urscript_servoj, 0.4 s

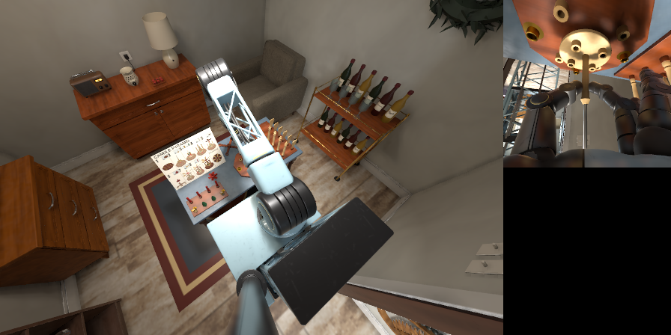R joints 6 72 -10 88 -12 54 70, 567 -216 140, -59 -22 -78, 32 -95 3, 8, tips 0 -19 175, 30 99 175, 0 11 178, -30 99 175. Torso joints 757. Camera -6 166 1150, 40 -28 -87, -57 -82 0
servoj([0.0964, 1.2600, -0.1803, 1.5396, -0.2069, 0.9440, 1.2255])
rq_move(242)
set_thumb([0.000, -0.019, 0.175])
set_index([0.030, 0.099, 0.175])
set_middle([0.000, 0.011, 0.178])
set_ring([-0.030, 0.099, 0.175])
set_torso([0.757])

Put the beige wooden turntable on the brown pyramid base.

servoj([0.0962, 1.2599, -0.1798, 1.5414, -0.2067, 0.9428, 1.2256])
rq_move(240)
set_thumb([0.000, -0.021, 0.175])
set_middle([0.000, 0.013, 0.178])
